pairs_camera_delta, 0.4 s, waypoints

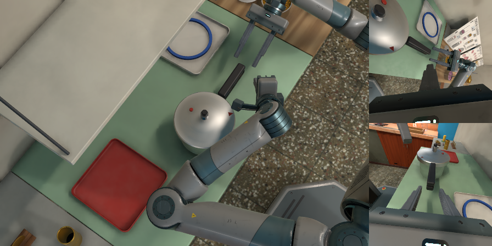R 202 -211 1506, -45 86 23, -83 -50 23, 56. L 217 -120 1355, 0 -43 90, -2 -90 -43, 0. Base. Camera 2251, -3 -38 -92

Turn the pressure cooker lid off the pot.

R: position x=+0 y=+0 z=+0 rotation rx=+0.1 ry=+0.0 rz=+0.0 | L: position x=+2 y=-10 z=+6 rotation rx=-4.0 ry=-22.1 rz=+26.1 | base forward=+0 left=+0 turn_left=+0.0
